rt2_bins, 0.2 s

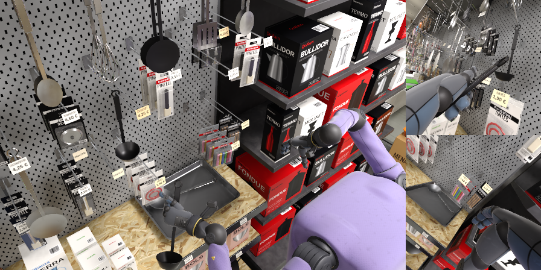R 347 49 1309, 0 0 -100, 100 0 0, 83, tips 17 -11 104, 26 92 107, 7 92 107. L 463 538 1308, 92 -20 -35, -33 -86 -39, 0, tips 59 -82 68, 26 -20 52, 7 -20 52. Camera -182 889 2250, 59 -46 -66, -61 -79 0

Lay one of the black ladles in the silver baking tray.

0 128 128 128 128 128 128 0 128 128 128 128 128 128 128 128 128 132 106 96 136 136 108 255 128 128 128 128 128 128 128 128 128
